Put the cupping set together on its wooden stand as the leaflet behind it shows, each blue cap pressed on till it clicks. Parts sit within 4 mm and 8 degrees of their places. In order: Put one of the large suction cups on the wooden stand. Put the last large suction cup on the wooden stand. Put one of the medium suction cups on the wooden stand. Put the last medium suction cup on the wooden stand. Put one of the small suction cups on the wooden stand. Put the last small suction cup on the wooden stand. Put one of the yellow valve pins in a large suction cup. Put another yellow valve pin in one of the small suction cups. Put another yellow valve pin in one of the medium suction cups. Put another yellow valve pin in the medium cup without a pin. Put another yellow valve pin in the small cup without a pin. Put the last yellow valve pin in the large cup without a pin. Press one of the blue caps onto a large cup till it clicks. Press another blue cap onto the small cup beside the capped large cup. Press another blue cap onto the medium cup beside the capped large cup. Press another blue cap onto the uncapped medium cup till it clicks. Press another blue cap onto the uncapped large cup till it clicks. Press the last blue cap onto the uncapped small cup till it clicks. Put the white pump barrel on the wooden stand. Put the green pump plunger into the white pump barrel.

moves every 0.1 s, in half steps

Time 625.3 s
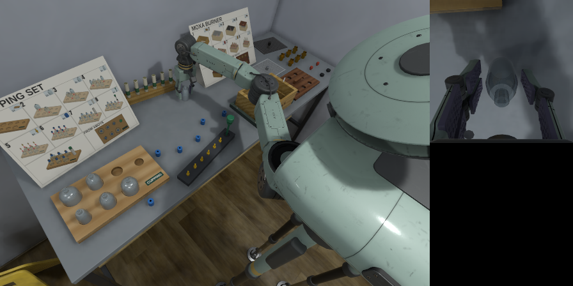C552 R483688469500600500585500552051e558635419

hold
hold
hold
hold
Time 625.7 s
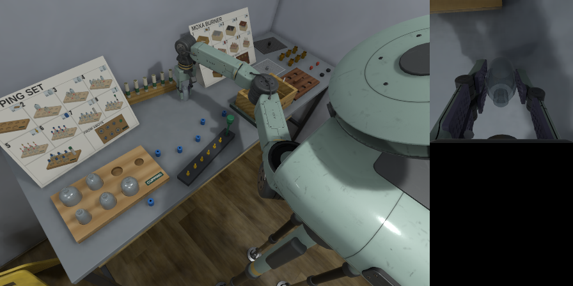C552 R483688469500600500585500552037e558635419

hold
R500500500500500500493
R500490498500500500504
R500470498
R493452484
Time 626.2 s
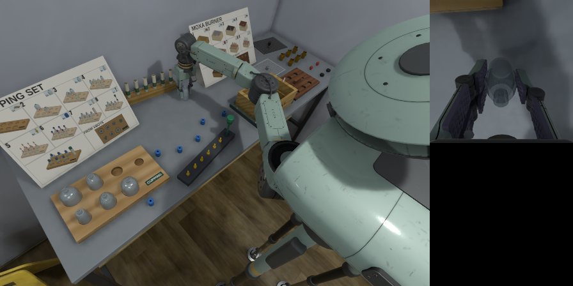C552 R483687469500600500585500552036e558633418

R482442459
R468450434500498500500
R459468414
R452486405498496498500
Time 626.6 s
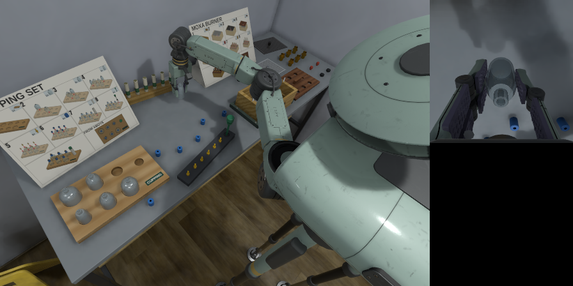C552 R477676456500600501585500553036e558628418

R450494401
R450496399498496500500
R452496401
R452496403498496500500
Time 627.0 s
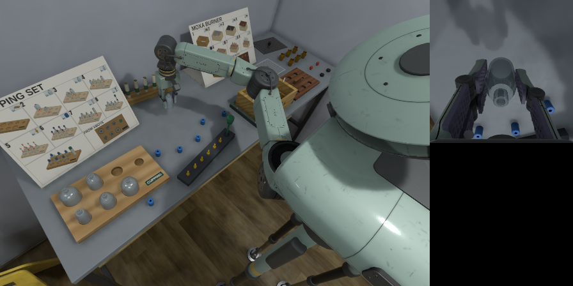C552 R467674435500600501583500555036e554626417

R452498399498496500500
R452498401500496500500
R452496403500496500500
R452496403498496500500
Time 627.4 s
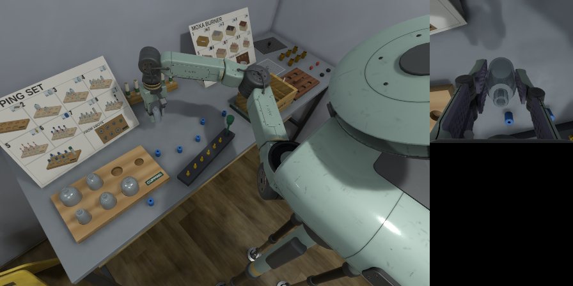C552 R456674413500600501582499558036e546625416

R452498401498496500500
R452498401
R452496399500496500500
R452496401
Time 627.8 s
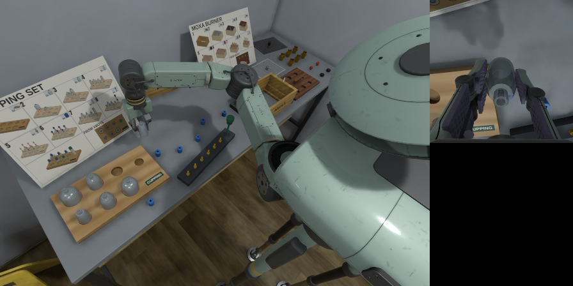C552 R446673392501600501580499560036e533623412

R452496401498496502500
R452498401498496502500
R452498403
R455506408500498500500
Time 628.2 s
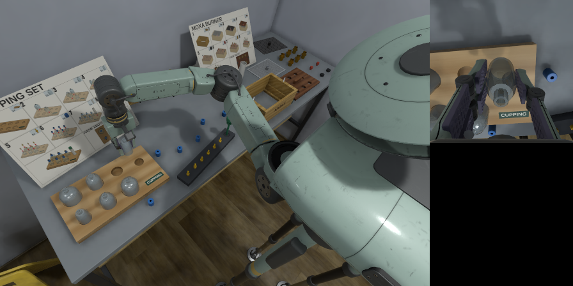C552 R436673371500600500579500562036e518622406

R459518416
R470528440
R484532469
R495528488498498502500
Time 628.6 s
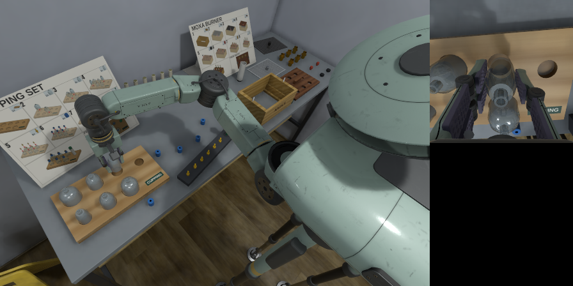C552 R429678358500600501578499562036e509624400

R500518498
R500510502500500500500
hold
R500502500
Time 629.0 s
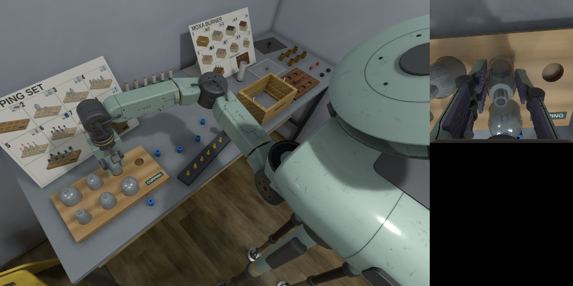C552 R429681357500600500578500563036e509625400

hold
hold
R500502500
R500506500
R500510498
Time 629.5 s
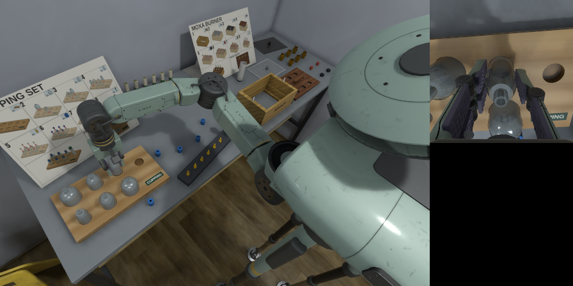C552 R429682357500600500578500563036e509625400

R500512498
R500510500
R500510500
R500510500
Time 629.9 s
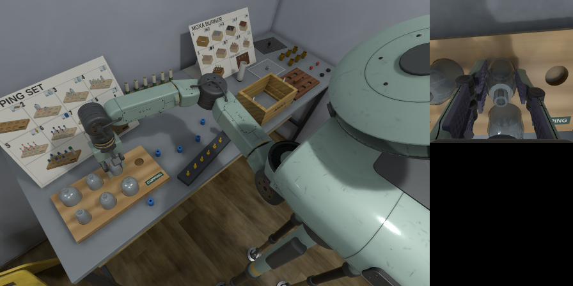C552 R429684357500600500578500563036e508627401

R500512500
R500508500
hold
hold
R500502500500500500510
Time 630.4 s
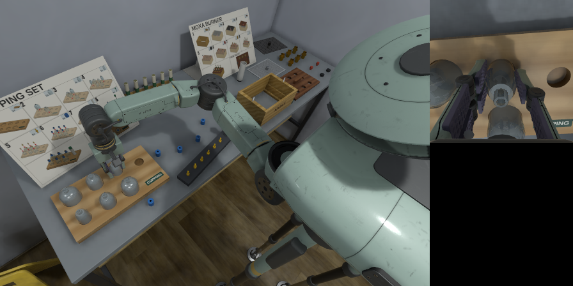C552 R429685357500600500578500563036e508627401

hold
hold
hold
R500488500
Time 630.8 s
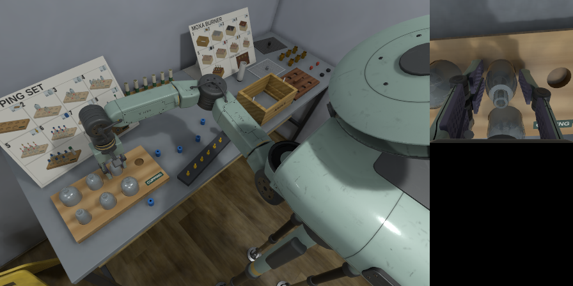C552 R429685357500600500578500563047e508627401

R500470500
R502446500
R504422500
R518424501
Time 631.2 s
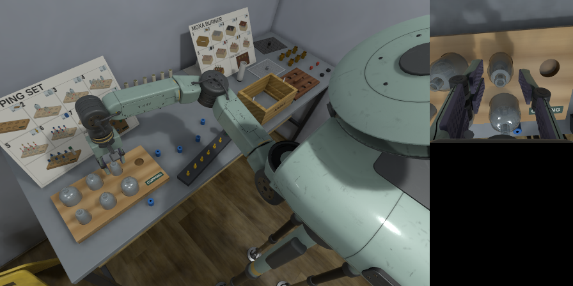C552 R430675357500600500578500563047e509622400

R544442501
R572470502500500500477
R594494503
R606510502
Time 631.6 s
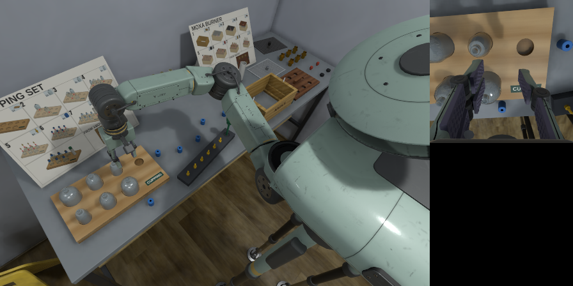C552 R444667358499600500578501563043e520618405

R610516502
R610516502
R612518503
R610516504
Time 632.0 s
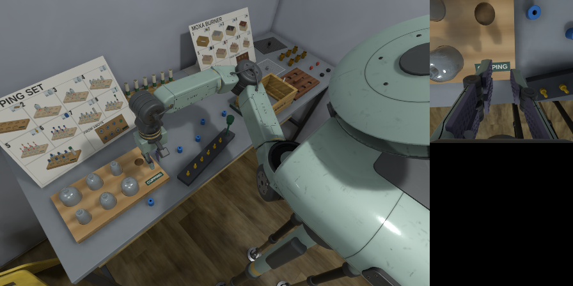C552 R467670358499600501578501563024e539619413

R610518502
R606522502
R590528501
R570534500
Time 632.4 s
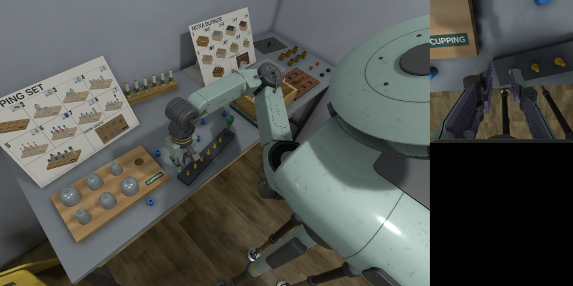C552 R489674359499600500578501563024e558623417

R540534500
R518526501
R504514500
R500504500500500498500
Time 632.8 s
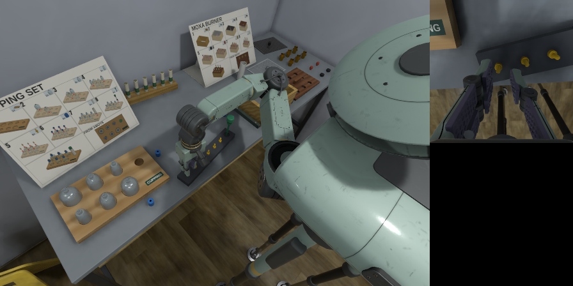C552 R494680359499600500578500563024e563626417

hold
hold
R498518498
R496536496
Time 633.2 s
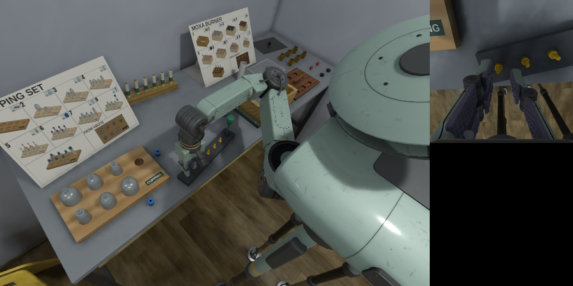C552 R494681359500600500578500562024e562626417

R496540496
R498532498
R500516500
hold
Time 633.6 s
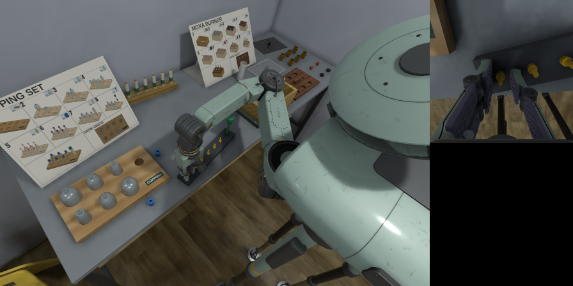C552 R494688358500600500578500563024e561629418

R500500500
hold
R500500500500500500485
hold
hold
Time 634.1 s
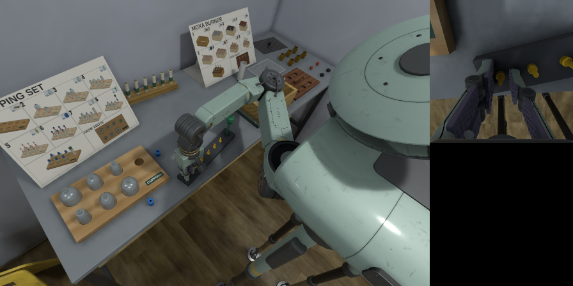C552 R494688358500600500578500563017e561629418

hold
hold
hold
R500498500
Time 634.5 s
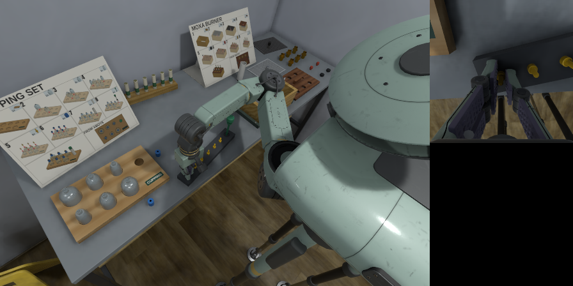C552 R494688358500600500578500563010e561629418

R500480500
R496458500
R478438499
R454430497
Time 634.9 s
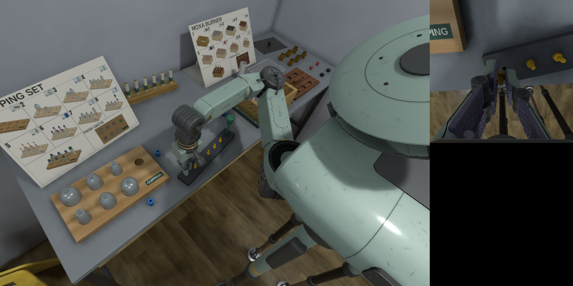C552 R491677358500600500578500562010e560625417

R427442492500498500500
R405458489
R393474486500498500500
R391482484500498500500
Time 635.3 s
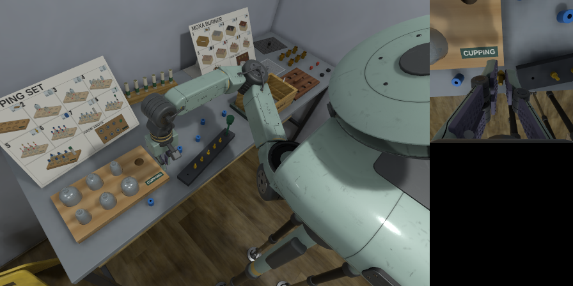C552 R470669356501600500577500564010e542619414

R389486480500496500500
R390486476
R390484472500498502500
R392484470500498504500
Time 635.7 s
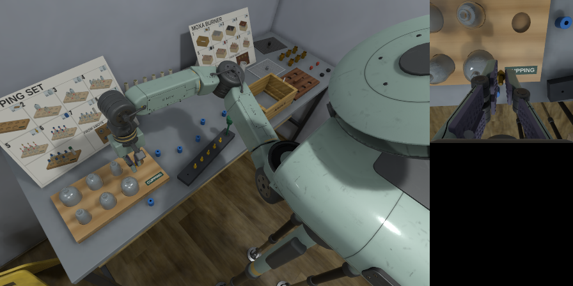C552 R447665350501600499576499565010e521617405

R394486466502496504500
R394486464
R394486460500498502500
R397486458500496502500
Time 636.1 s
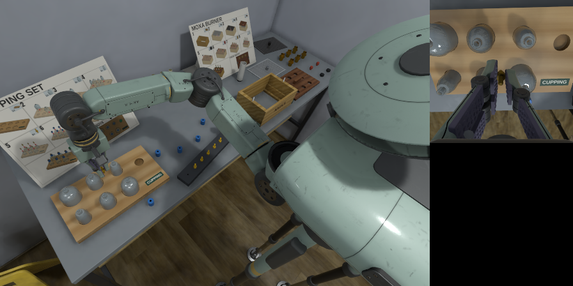C552 R425662342501600499575499567010e502616392

R399486454
R399488450
R411500453
R428516460500498504500
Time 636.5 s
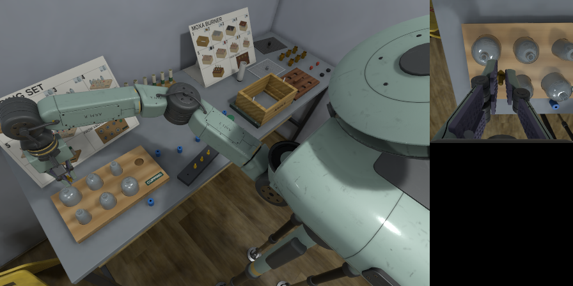C552 R405661332501600500574499568010e486616372

R452528475
R477532489
R490526499502500502500
R498516500
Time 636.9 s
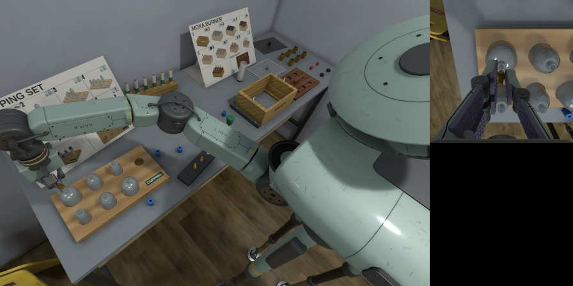C552 R400666330500600500573500568010e482620366

R500508500
R500504502
hold
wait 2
R500502500
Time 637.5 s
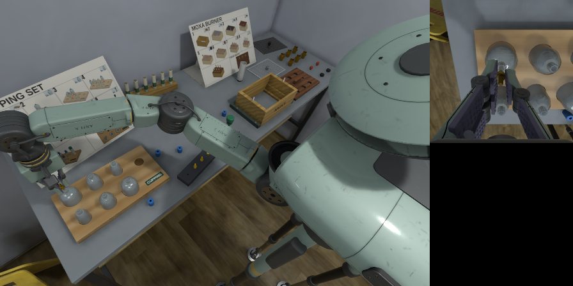C552 R400667330500600500573500568010e482620366

R500506500
R500510502
R500512502
R500510500
